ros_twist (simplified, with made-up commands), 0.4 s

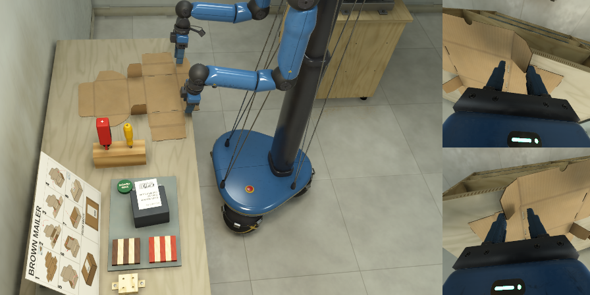R 426 -162 70, 13 24 -96, -4 97 24, 45. L 419 123 68, 13 -24 -96, 0 97 -24, 45. Base. Camera 608 1436 1463, -16 -60 -78, -98 17 7

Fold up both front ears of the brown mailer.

right_twist: {linear: {x: -0.003, y: 0.078, z: 0.042}, angular: {x: 0.27, y: 0.01, z: 0.02}}
right_gripper: {position: 0.044}
left_twist: {linear: {x: 0.000, y: -0.078, z: 0.041}, angular: {x: -0.27, y: -0.01, z: -0.02}}
left_gripper: {position: 0.044}
cmd_vel: {linear: {x: 0.000, y: 0.000}, angular: {z: 0.000}}
